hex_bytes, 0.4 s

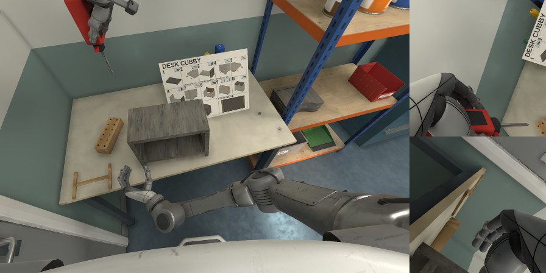R -262 681 301, -21 1 98, -98 0 -21, 46, tips 14 20 134, 25 81 136, 7 82 135, -11 82 131. L -290 270 512, -53 85 -4, 4 -2 -100, 35, tips 14 -24 134, 25 -76 136, 7 -76 135, -11 -75 131. Base. Head -5 56. Camera 1574, 0 83 56, 100 0 0

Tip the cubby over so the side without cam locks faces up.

79E7ED98481D8027FF8F48008008008008008008008008008008008007FF7FC804800800800CDC800800800800800800800800800800800800800800800800800
